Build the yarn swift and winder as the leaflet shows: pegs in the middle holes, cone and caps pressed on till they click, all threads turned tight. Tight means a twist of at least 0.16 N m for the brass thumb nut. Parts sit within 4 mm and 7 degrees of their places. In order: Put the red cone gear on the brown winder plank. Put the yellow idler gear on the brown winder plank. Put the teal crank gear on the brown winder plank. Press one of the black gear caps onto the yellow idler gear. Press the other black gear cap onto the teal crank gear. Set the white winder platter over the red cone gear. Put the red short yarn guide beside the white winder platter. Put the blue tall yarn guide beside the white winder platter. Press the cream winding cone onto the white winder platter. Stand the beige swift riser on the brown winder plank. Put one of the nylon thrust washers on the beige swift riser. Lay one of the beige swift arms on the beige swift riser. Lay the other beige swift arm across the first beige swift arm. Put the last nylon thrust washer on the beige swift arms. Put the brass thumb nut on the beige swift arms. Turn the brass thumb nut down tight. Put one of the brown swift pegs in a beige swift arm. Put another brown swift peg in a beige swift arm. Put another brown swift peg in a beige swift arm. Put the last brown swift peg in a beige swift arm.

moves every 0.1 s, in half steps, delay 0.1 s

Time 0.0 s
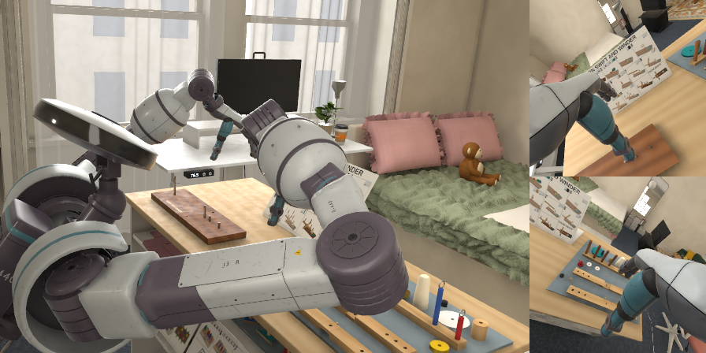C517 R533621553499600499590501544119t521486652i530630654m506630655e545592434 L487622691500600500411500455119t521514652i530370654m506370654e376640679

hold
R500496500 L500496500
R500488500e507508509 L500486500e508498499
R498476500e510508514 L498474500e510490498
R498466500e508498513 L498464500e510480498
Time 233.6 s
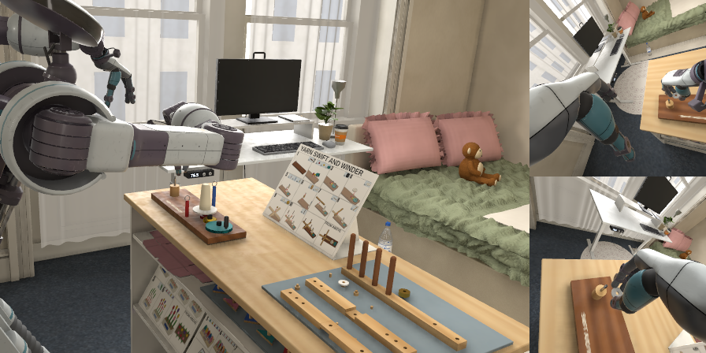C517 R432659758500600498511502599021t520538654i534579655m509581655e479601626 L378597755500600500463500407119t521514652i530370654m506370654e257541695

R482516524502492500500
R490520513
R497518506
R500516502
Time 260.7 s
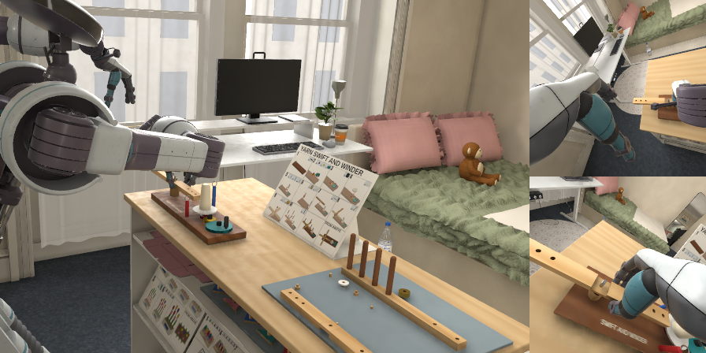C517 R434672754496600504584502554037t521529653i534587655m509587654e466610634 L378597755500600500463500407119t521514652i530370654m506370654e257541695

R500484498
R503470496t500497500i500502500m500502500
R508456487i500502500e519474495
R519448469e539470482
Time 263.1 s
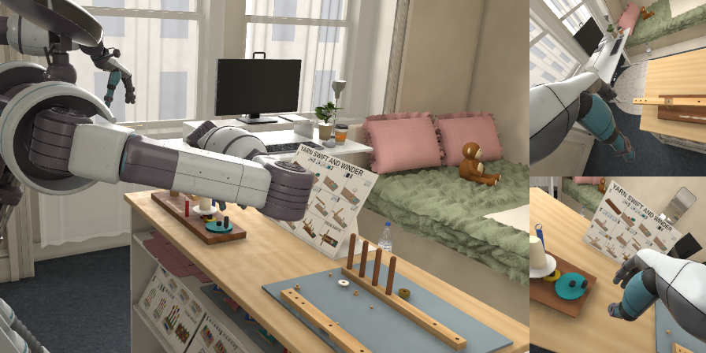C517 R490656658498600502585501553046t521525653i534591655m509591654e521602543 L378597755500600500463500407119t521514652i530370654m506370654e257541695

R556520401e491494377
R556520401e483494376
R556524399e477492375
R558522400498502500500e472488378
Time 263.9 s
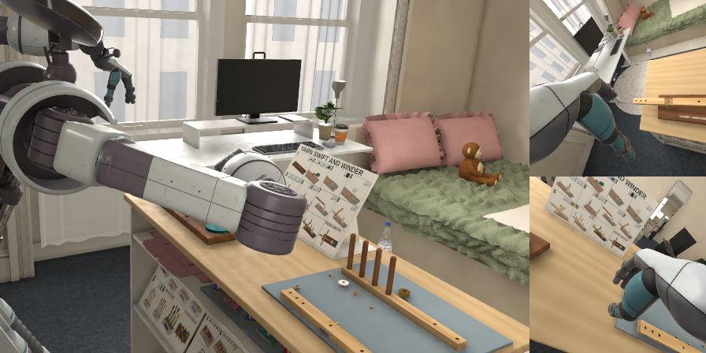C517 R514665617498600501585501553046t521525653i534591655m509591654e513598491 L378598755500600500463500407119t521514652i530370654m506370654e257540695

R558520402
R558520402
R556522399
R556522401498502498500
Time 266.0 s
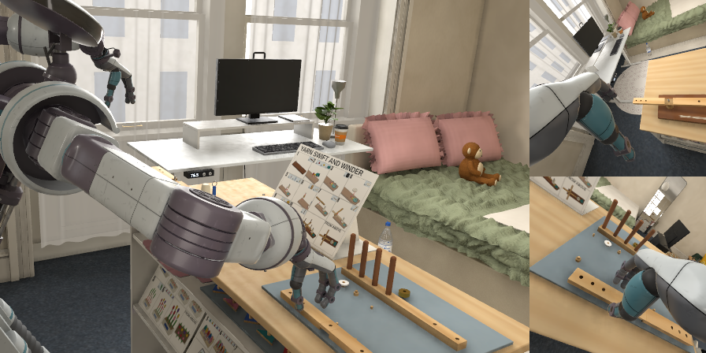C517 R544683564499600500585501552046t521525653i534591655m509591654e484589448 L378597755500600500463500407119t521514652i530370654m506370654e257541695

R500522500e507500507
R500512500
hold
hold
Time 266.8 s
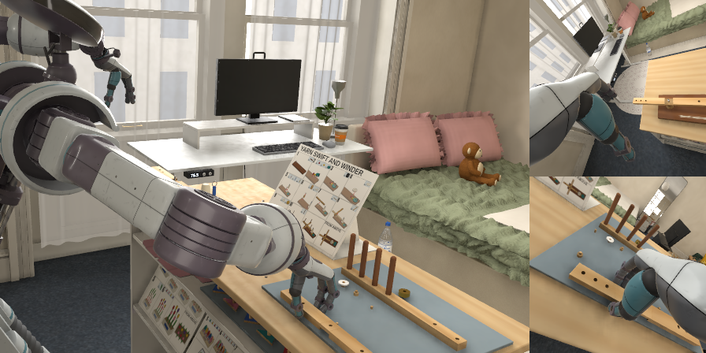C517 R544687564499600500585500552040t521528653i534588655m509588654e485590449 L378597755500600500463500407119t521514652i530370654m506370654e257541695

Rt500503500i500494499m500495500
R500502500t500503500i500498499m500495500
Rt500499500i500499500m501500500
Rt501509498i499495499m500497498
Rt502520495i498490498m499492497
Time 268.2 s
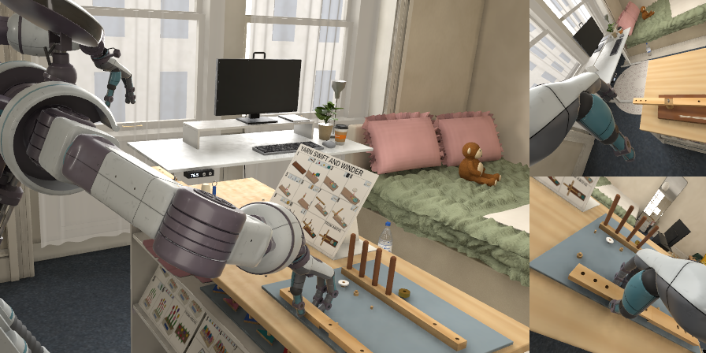C517 R544685564499600500585501552030t521532653i534582655m509583654e485589449 L378597755500600500463500407119t521514652i530370654m506370654e257541695

R471458542498490500500
R456462564498484500500
R445468582500480500500
R439472592500478500500e540512543
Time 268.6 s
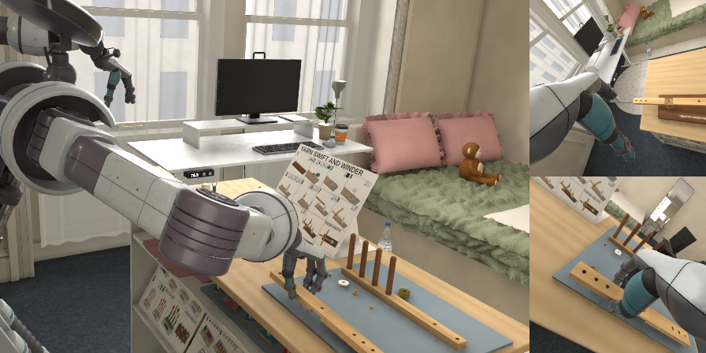C517 R537677574500600500580500560030t521532653i534582654m508583655e487589450 L378597755500600500463500407119t521514652i530370654m506370654e257540695

R435476593500478500500e546510554
R433476593498478500500
R433476593500476500500
R435476593500476500500
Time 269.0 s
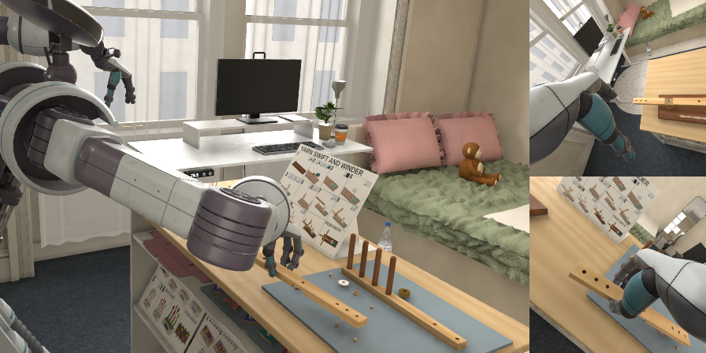C517 R523672594500600500570501572030t521532653i534582654m508583655e496592460 L378597755500600500463500407119t521514652i530370654m506370654e257541695

R435474593500478500500
R435474595500478500500e550510581
R435476593500476500500e549506587
R435476593500476500500e547506590
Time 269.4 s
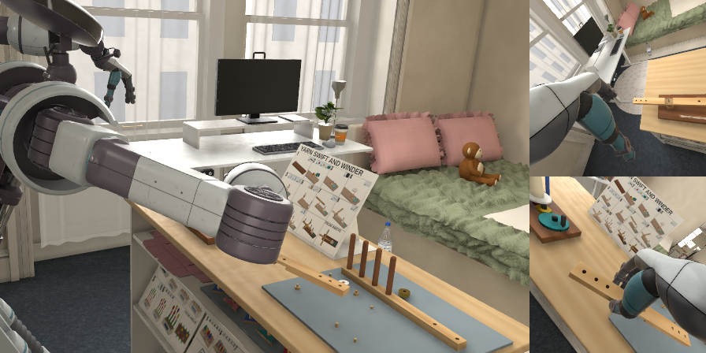C517 R509667613499600500557500582030t521532653i534582654m508583655e506596475 L378597755500600500463500407119t521514652i530370654m506370654e257540695

R433476593500478500500e544508596
R435472595500478500500e541506600
R435474593500478500500e537504603
R435476593500476500500e532502606
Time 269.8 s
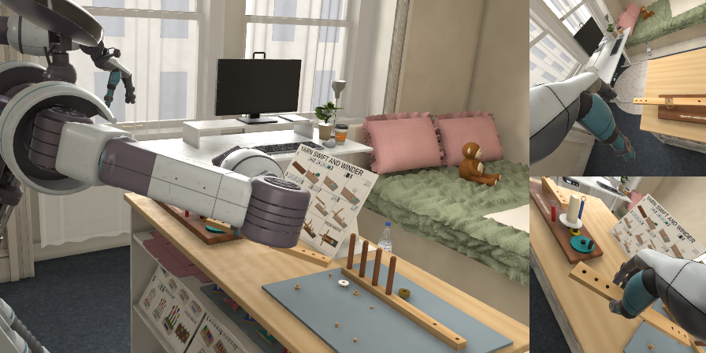C517 R495662633499600500542501591030t521532653i534582654m508583655e515597495 L378597755500600500463500407119t521514652i530370654m506370654e257540695

R435476593500476500500t502526493m500488495e527500610
R433474593500478500500e523498611
R433474593500478500500e517498614
R433474593500478500500e513494613
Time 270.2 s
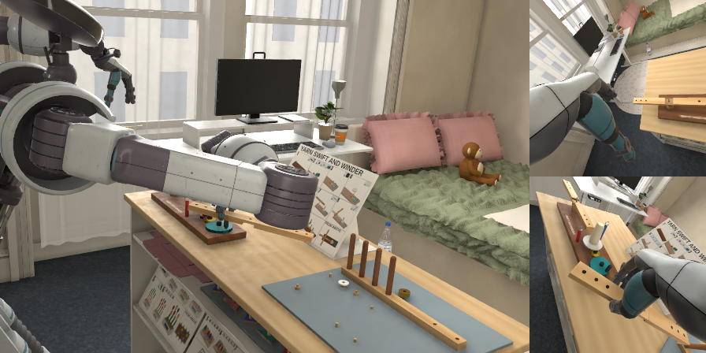C517 R481657653499600499526501596030t521532653i534582654m509583655e521597519 L378597755500600500463500407119t521514652i530370654m506370654e257540696

R435476593502478500500e507490612
R435474593502476500500e501490611
R435474593502476498500e495488611
R435474593502478498500e489488610
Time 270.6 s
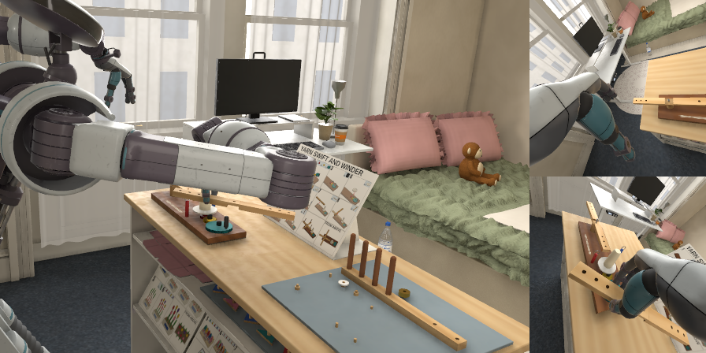C517 R467652672499600499509501600030t521532653i534582654m509583655e522595543 L378597755500600500463500407119t521514652i530370654m506370654e257541695

R433476593502478500500e483488609
R433476593500478500500e479488608
R435478593500478500500e473488607
R435480593502478498500e468490604
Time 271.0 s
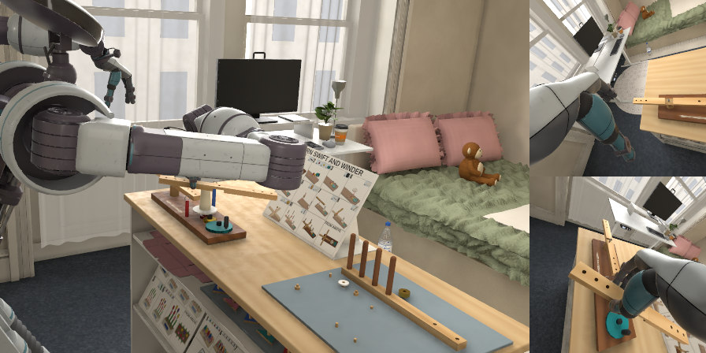C517 R452647692499600499493501600030t521532653i534582654m509583655e519593566 L378597755500600500463500407119t521514652i530370654m506370654e257540696

R433488593502476498500e464496600
R433496593502476500500e458502599
R435506593502478500500e453506596
R435514593502478500500e447510593
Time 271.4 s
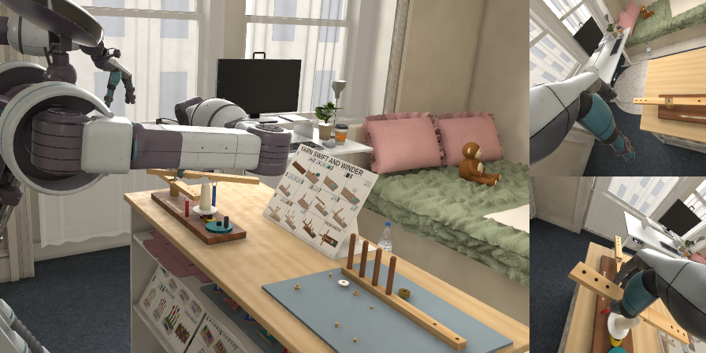C517 R438645711498600498476501597030t521532653i534582654m509583655e510591589 L378597755500600500463500407119t521514652i530370654m506370654e257541696

R433522591502478498500e441518592
R435528591502478498500e436522587
R437530589502478500500e432524583
R440530586502480500500e429522580
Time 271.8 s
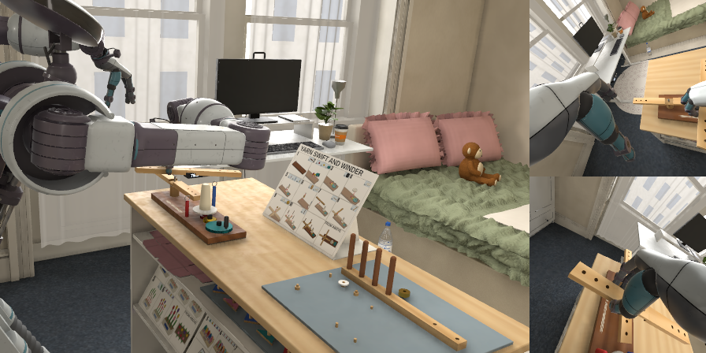C517 R424650731499600498460501592030t521532653i534582654m509583655e498594609 L378597755500600500463500407119t521514652i530370654m506370654e257540696

R446530575502482498500e433524568
R453524566504484499500e438520557
R463518553504488499500e449516543
R474516538502492500500e461512532
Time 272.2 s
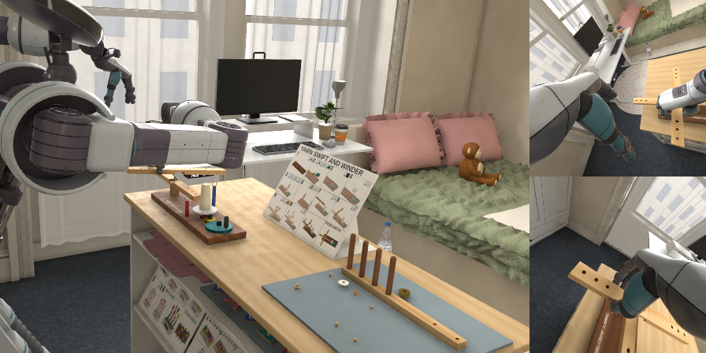C517 R413656746499600498449501586030t521532653i534582654m509583655e483599624 L378598756500600500463500407119t521514652i530370654m506370654e257540695

R484516524502494500500
R492518513502496498500
R499516506
R500514502
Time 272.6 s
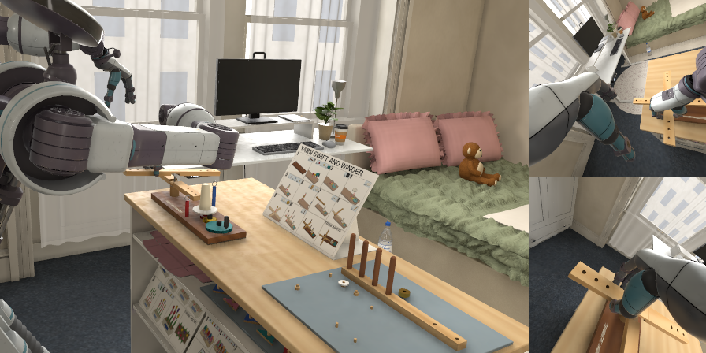C517 R409660751499600499445500584030t521532653i534582654m509583655e476602629 L378597755500600500463500407119t521514652i530370654m506370654e257541695

R500510500
hold
hold
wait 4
R500496500
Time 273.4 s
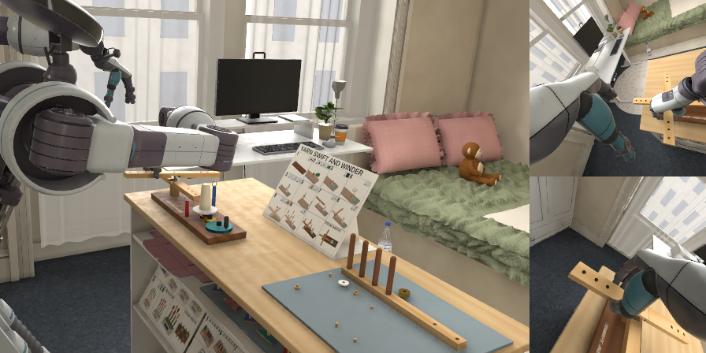C517 R410661751499600499445500584030t521532653i534582654m509583655e475603629 L378597755500600500463500407119t521514652i530370654m506370654e257541695

R500494500502500498500
R500494498505500495500
R500498498508502489500
R502504500508502487500
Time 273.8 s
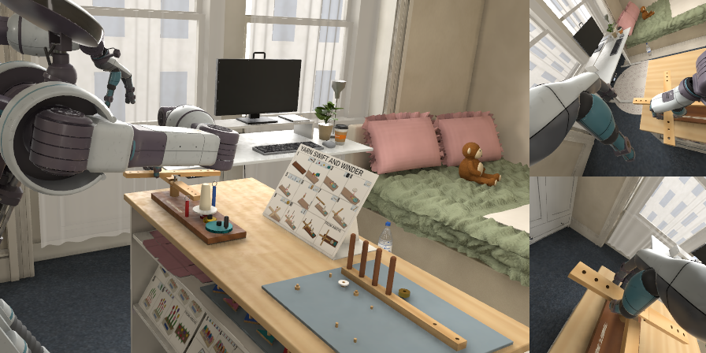C517 R410661751501600501446500584030t521532653i534582654m509583655e476602629 L378597755500600500463500407119t521514652i530370654m506370654e257541695

R502506500508500489500t502526492i498488497m499487494
R502506500505500493500
hold
hold
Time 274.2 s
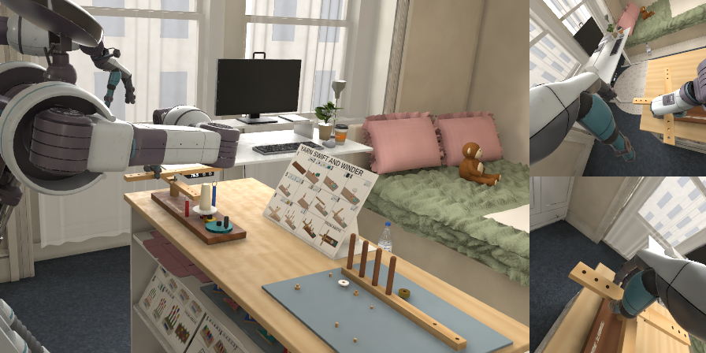C517 R410662751507600505446499584030t521532653i534582655m509583654e477601629 L378597755500600500463500407119t521514652i530370654m506370654e257541695

hold
hold
hold
R500500500
R502504500500498500500
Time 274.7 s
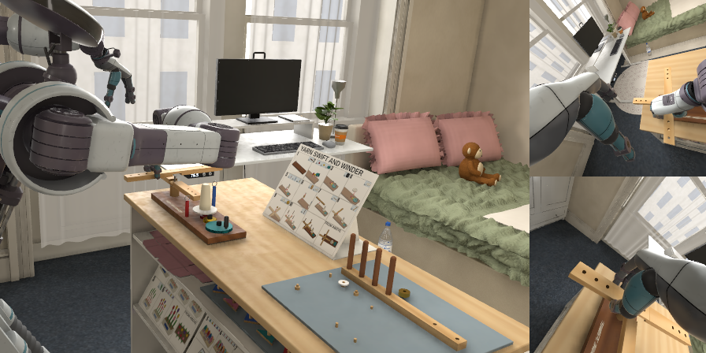C517 R410662751507600505446499584030t521532653i534582655m509583654e477601629 L378597755500600500463500407119t521514652i530370654m506370654e257541695

R502508500
R500510500
R498510500
R498510500
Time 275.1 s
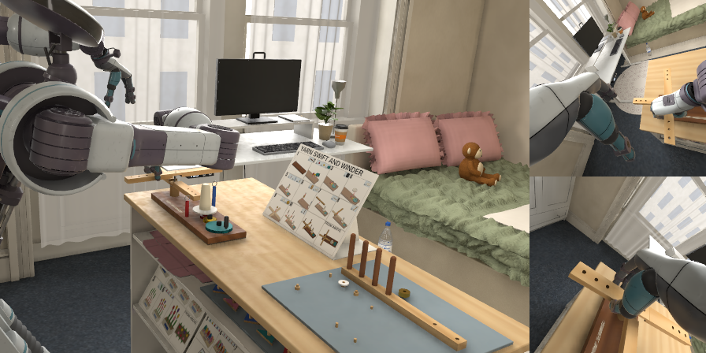C517 R410664751507600505445499584030t521532653i534582655m509583654e477602628 L378597755500600500463500407119t521514652i530370654m506370654e257541695

R500508500
R500506500
R500508498
R500508498e500498498
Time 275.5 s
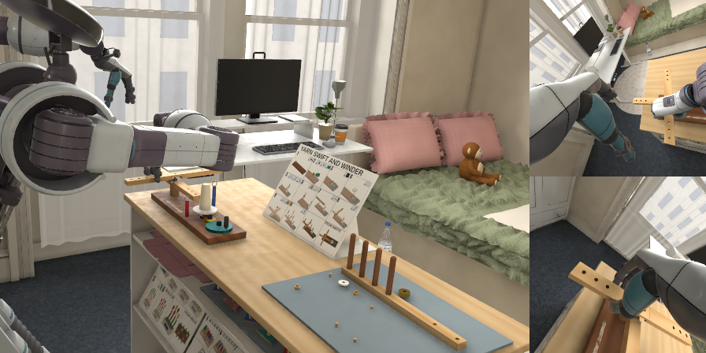C517 R410666751507600505445499584030t521532653i534582655m509583654e476603628 L378597755500600500463500407119t521514652i530370654m506370654e257541695

Re500496500
hold
hold
hold
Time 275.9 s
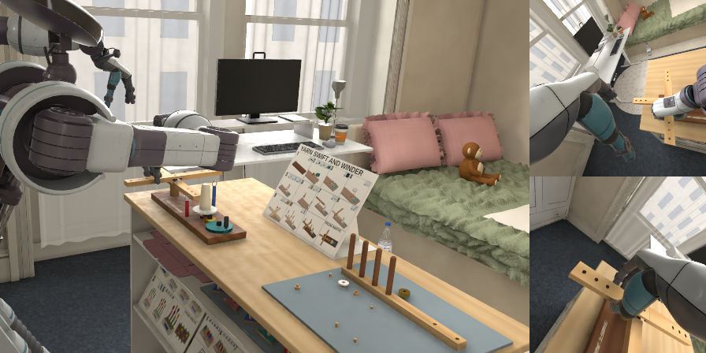C517 R410667751507600505445499584030t521532653i534583655m509583654e476603628 L378598755500600500463500407119t521514652i530370654m506370654e257540695

hold
R500496500
R500490500
R500484500
R500482500
R500482500
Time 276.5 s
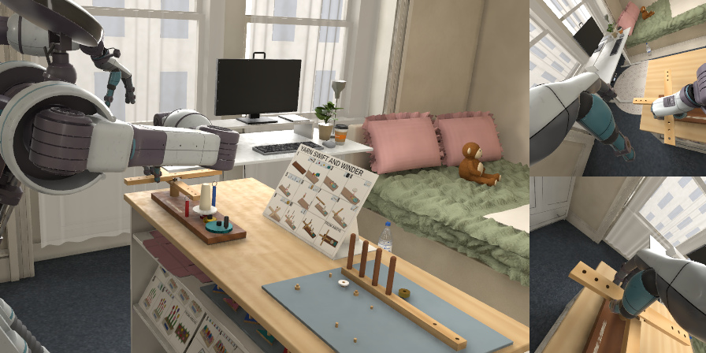C517 R410665751507600505445499584030t521532653i534582655m509583654e477602628 L378597755500600500463500407119t521514652i530370654m506370654e257540695

R500488500
R500492500
hold
hold
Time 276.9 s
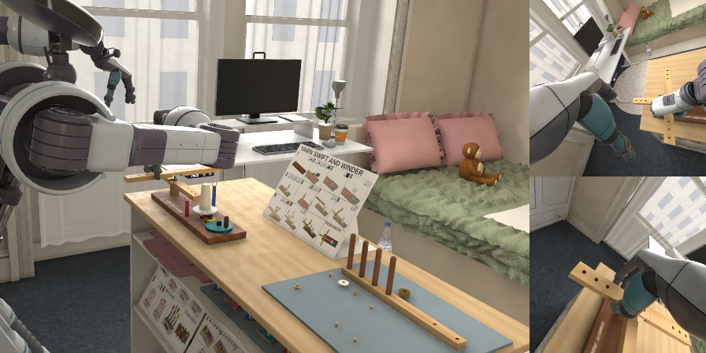C517 R410663751507600505445499584030t521532653i533583655m509583654e477601628 L378597755500600500463500407119t521514652i530370654m506370654e257540695

hold
hold
R500498500
R500500500500498500500
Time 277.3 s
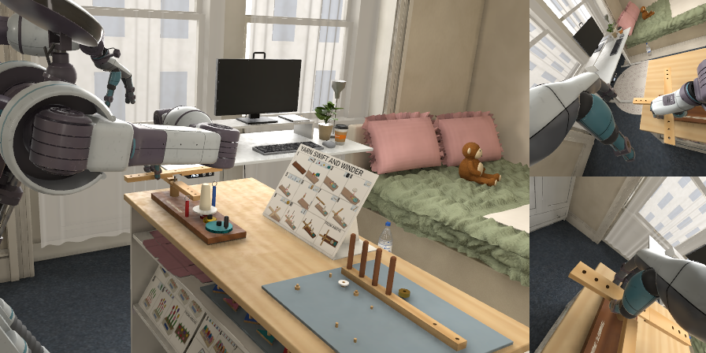C517 R410662751507600505445499584030t521532653i533583655m509583654e477601628 L378597755500600500463500407119t521514652i530370654m506370654e257540695

R500504500
R500510500
R500512502
R500510500
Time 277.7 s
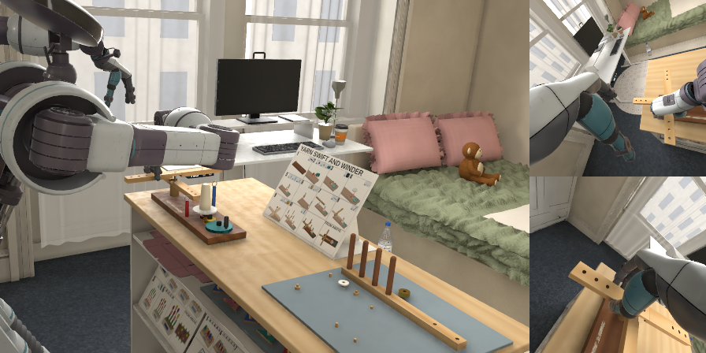C517 R410664751506600505445499583030t521532653i533583655m509583654e477602628 L378597755500600500463500407119t521514652i530370654m506370654e257540695

R500508500
R500508500
R500508500
R500506500
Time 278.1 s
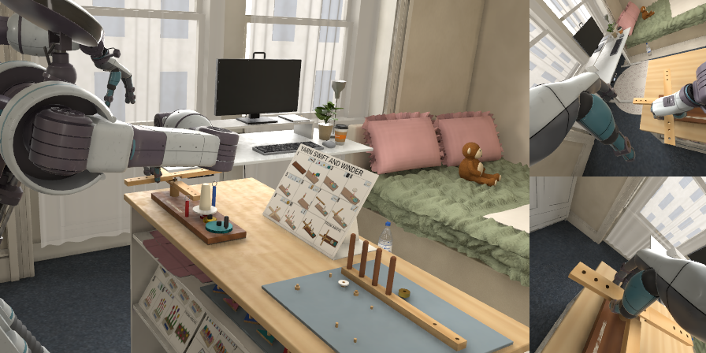C517 R410666751506600505445499583030t521532653i533583655m509583654e476603628 L378597755500600500463500407119t521514652i530370654m506370654e257540695

hold
hold
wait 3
R502494500
R502488500e504488501
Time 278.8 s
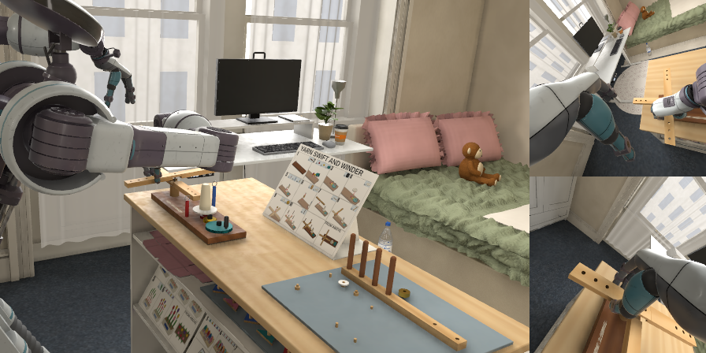C517 R410666751507600505445499583030t521532653i533583655m509583654e476604628 L378597755500600500463500407119t521514652i530370654m506370654e257540695

R500482500e504486501
R500482500e502490500
R500486500e502492498
R500492500e502494500
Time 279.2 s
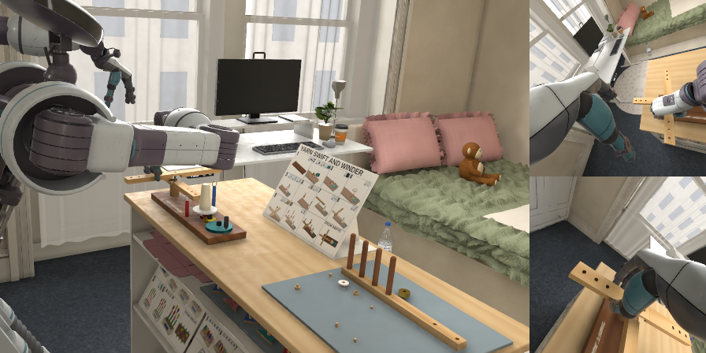C517 R410663751506600505445499583030t521532653i533583655m509583654e477602629 L378597755500600500463500407119t521514652i530370654m506370654e257541695

Re500500500
hold
hold
hold
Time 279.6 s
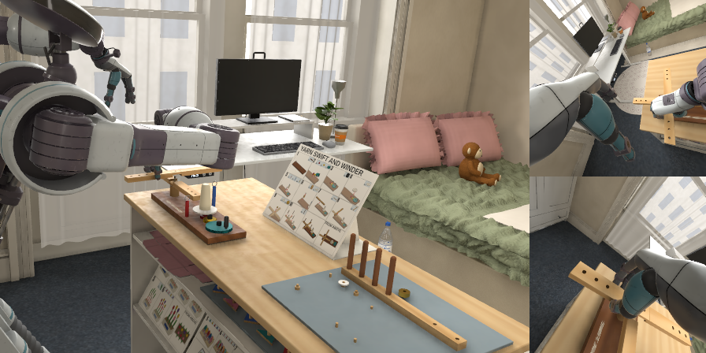C517 R410663751506600505445499583030t521532653i533583655m509583654e477601629 L378597755500600500463500407119t521514652i530370654m506370654e257540695

hold
hold
R500496500
R500494500
R500496498
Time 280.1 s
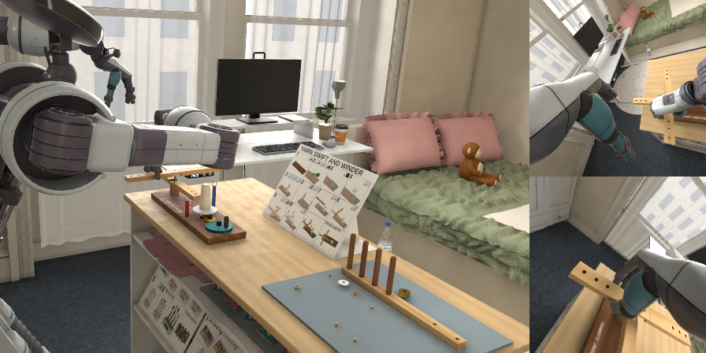C517 R410662751506600505445499583030t521532653i533583655m509583654e477601629 L378597755500600500463500407119t521514652i530370654m506370654e257541695

R500500498
R500504498500500500500
R500508500
R500512500
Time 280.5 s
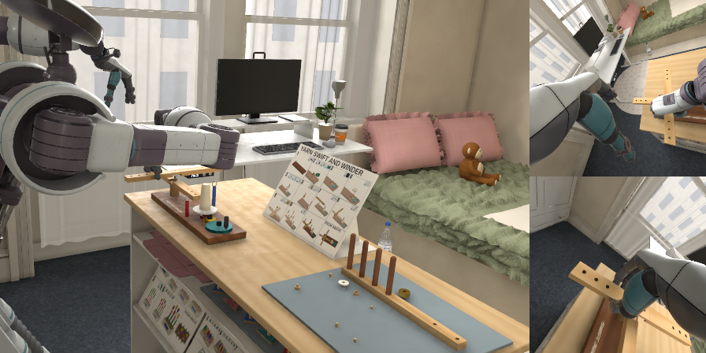C517 R410663751506600505445499583030t521532653i533583655m509583654e477601628 L378597755500600500463500407119t521514652i530370654m506370654e257540695

R498512500
R498508500
R500506500
R500508500e500498500
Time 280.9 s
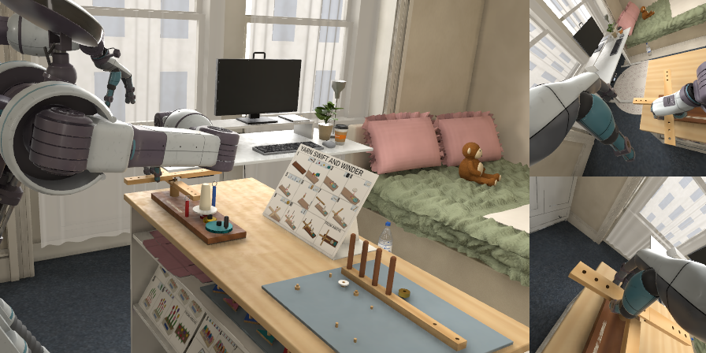C517 R410665751506600505445499583030t521532653i533583655m509583654e476603628 L378597755500600500463500407119t521514652i530370654m506370654e257541695

R500510500
hold
hold
hold
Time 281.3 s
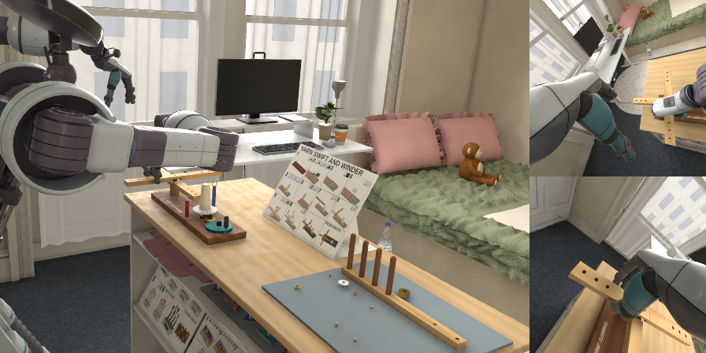C517 R410667751506600505445499583030t521532653i533583655m509583654e476603628 L378597755500600500463500407119t521514652i530370654m506370654e257540695

hold
R500504500
R500508500
R500510500t501526492
R500508500
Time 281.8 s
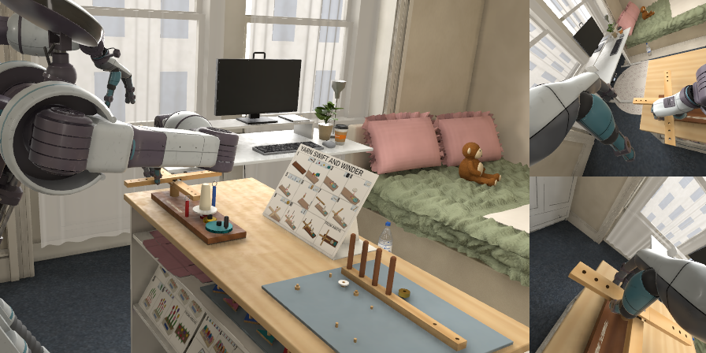C517 R410668751506600505445499583030t521532653i533583655m509583654e476604628 L378597755500600500463500407119t521514652i530370654m506370654e257540695

R500508500
R500510500
R500510500
R500510500
